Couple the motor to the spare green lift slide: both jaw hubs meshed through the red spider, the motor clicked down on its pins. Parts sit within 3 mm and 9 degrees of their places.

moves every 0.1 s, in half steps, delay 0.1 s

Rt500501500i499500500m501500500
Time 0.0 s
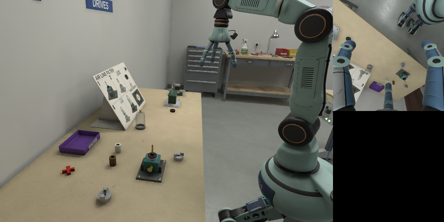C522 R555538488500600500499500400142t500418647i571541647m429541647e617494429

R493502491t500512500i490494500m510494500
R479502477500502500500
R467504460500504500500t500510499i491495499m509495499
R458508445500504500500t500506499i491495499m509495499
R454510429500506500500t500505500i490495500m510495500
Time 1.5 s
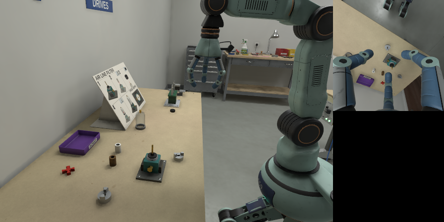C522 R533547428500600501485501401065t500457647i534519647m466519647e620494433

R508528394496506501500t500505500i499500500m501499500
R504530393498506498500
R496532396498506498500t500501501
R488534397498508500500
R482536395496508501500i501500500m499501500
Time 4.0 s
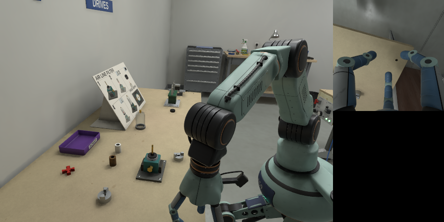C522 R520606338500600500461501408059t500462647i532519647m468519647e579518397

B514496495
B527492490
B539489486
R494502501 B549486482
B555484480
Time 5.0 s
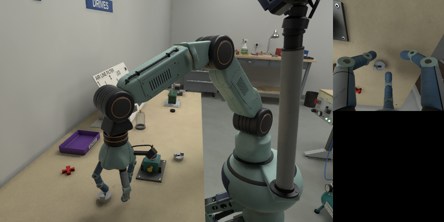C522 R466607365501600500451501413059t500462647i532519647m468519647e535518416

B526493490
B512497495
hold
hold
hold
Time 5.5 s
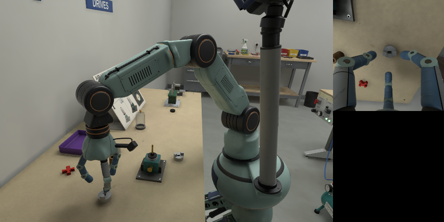C522 R456606372500600500449501414059t500462647i532519647m468519647e522518422

hold
hold
hold
R500514498t500502500i498499500m502499500
R498530498t500504499i495497499m505497499
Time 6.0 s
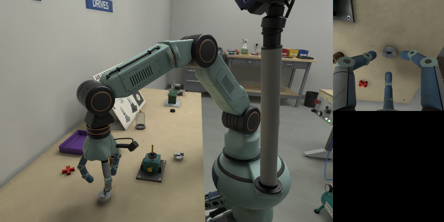C522 R456607372500600500449500414059t500462647i532519647m468519647e523518422

R498540498t500515496i482490494m518489494
R500544498t500505499i494497498m506497498
R500542498t500515496i482490493m517490493
R500536498t500495502i507504503m493504503
R500528500i509505504m491505504
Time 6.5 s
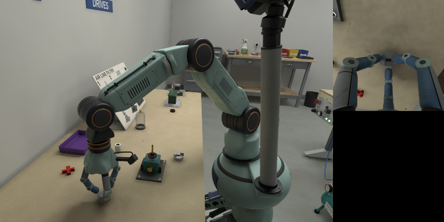C522 R456618371501600501449501414024t500477643i516510642m483509642e520521420

R500522500t500491503
R500518500500502500500m488507505
R502518500m486508506
Rm483510507
Rm481511508
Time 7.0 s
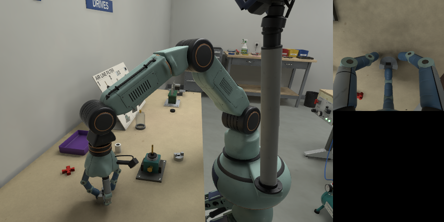C522 R456619371499600500448499414041t500468647i528516647m481511641e520522420

Rt500505500i496497500m491505508
Rm494503506
Rt500505500i495498500m496502505
R500518500t500505500i495498500m496502505
Rt500505500i495498500m496502505
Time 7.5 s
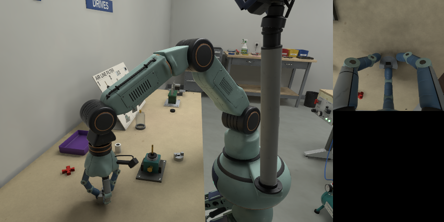C522 R455619371498600500448499414033t500473647i523514647m483510642e520521420

Rt500505500i496497500m496502505
Rt500500499i498499500m496502505
Ri500500499
Rm494504505
Rt500506499i493496497m497502503
Rt500508498i491495497m499501502
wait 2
R502498500
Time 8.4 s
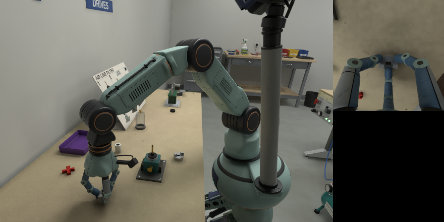C522 R455619371498600500448499414027t500477646i519512646m483510641e520522420

R502476502
R503450510t500503499
R507430521t500502500i497497499m502499500
R514424543t500500502i501500503m499501503
R518426560t500500502i501500503m499500503
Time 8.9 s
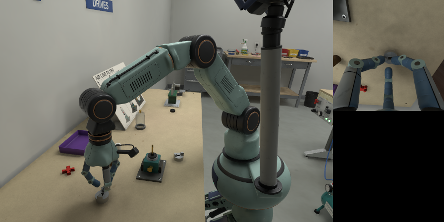C522 R456609373500600500448500415018t500483644i512507644m483510644e523518423

R522430576500502500500t500501502i500500502m500500502
R518452564t500504501i497498501m503498501
R508480531t500505500i496498500m504498500
Rt500506500i495497500m505497500
Rt500505500i495497500m505497500
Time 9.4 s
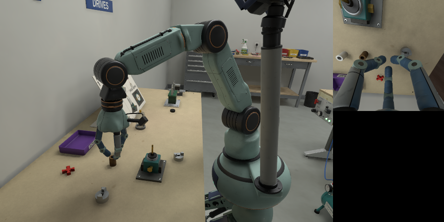C522 R461595388499600499447499415014t500486647i511506647m484509647e532508434

R500500500500500500500t500505500i495497500m505497500
Rt500505500i495497500m505497500
R499500496t500489500i510506500m495503500
R494504485t500482499i521512499m483510500
R491508475t500476499i525514499m478513500
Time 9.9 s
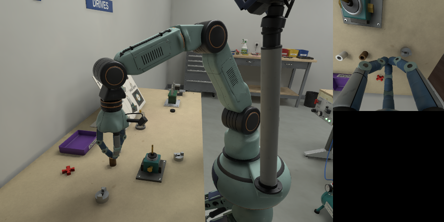C522 R460595388499600500447499415005t500490647i508505648m489506647e532508434

R488512467t500480500
R485518462500502500500t500488500
R482524456
R482530458
R485534466
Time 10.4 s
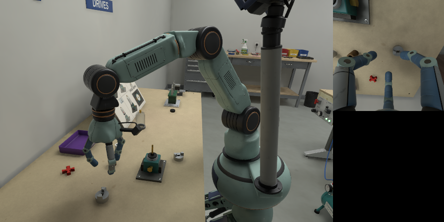C522 R457599379500600500447500415058t500463647i532518647m468519647e526514427

R490534473
R493534481498502500500
R494532489
R497528494
R500520498
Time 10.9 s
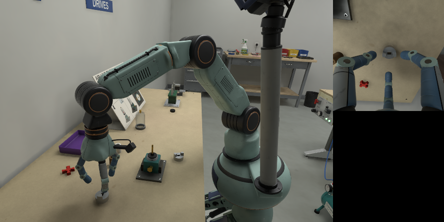C522 R454608372500600500446500416059t500463647i532519647m467519647e521519422

hold
R500502500
hold
hold
R498516498502500500500
R498530498
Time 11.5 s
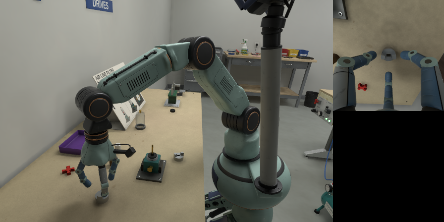C522 R454611371500600499446499416059t500463647i532519647m467519647e521520422

R500538498
R500536500
R500532500
R500526500
R500514500
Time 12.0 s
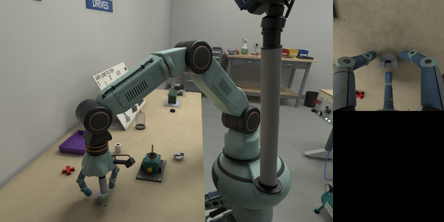C522 R454620371500600500446500416059t500463647i532519647m467519647e518523420

hold
hold
Rt500505500i496498500m505497500
hold
Rt500505500i496498500m505497500
